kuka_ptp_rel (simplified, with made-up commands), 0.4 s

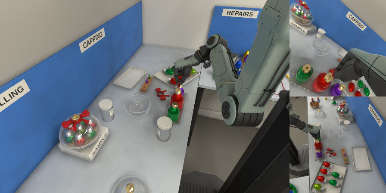R joints 77 -6 115 36 -91 -60, 288 -328 176, 4 -1 -100, 98 -17 4, 0, tips 19 51 149, 23 63 150, 8 54 78, -13 51 69. Torso joints 817. Base. Camera 275 452 713, 20 -74 -64, -97 -25 -1

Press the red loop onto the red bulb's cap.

PTP_REL {A1 0.15, A2 -0.78, A3 -2.29, A4 0.36, A5 2.51, A6 -1.85}
